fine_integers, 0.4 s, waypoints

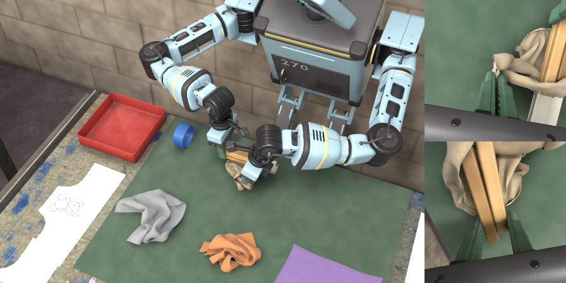R 459 -142 903, -1 8 -100, 100 -2 -1, 31. L 549 -34 924, -1 -30 -95, -100 0 1, 3. Base. Camera 1405 322 2158, -58 -31 -75, -44 90 -3
45947,-14234,90283,-22011,-21464,-818,3126,54874,-3367,92428,20489,-20528,3074,306,0,0,0

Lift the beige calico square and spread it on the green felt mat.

45858,-14187,90327,-21869,-21556,-837,13,56088,-4200,91780,20531,-20525,3121,0,-5,-10,0
